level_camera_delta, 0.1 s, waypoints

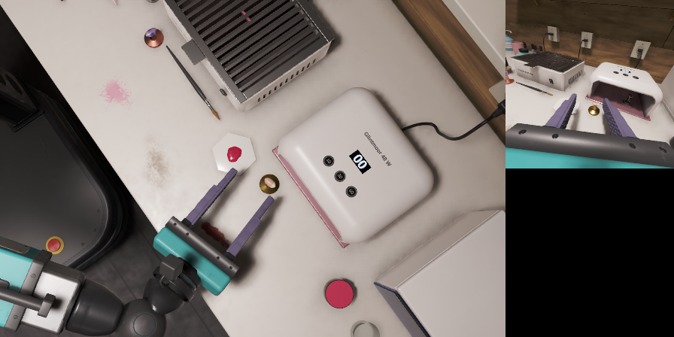R -5 872 66, 57 34 75, 79 0 -61, 64. Camera 938, 0 99 12, 100 0 0

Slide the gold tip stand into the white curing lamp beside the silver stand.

R514515504500500500500
